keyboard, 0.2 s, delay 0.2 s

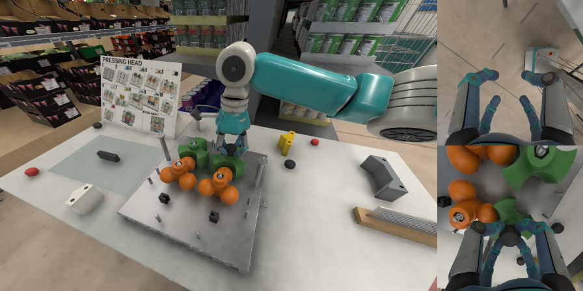R 33 283 301, -1 100 -1, 73 1 68, 29, tips 0 -21 122, 21 0 122, 0 21 122, -22 0 123. L -464 208 -84, 0 100 1, 39 -1 92, 54, tips 0 34 123, 33 0 123, 0 -34 123, -33 0 123. Base. Head -25 42. Camera 1222, 0 67 74, 100 0 0

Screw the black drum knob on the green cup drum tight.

R> e1 x15
